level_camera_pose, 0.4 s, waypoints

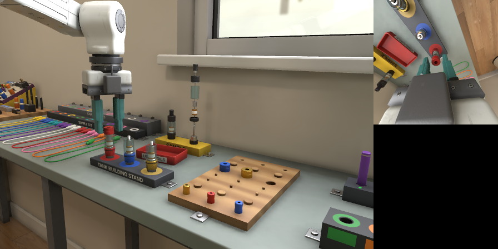R -172 154 635, -1 100 0, -85 -1 -53, 34. Base. Camera 246, 0 23 97, 100 -2 0
R457539409499600500415499447034 B500500500

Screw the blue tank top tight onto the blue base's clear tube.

R458533408499600499440499420034
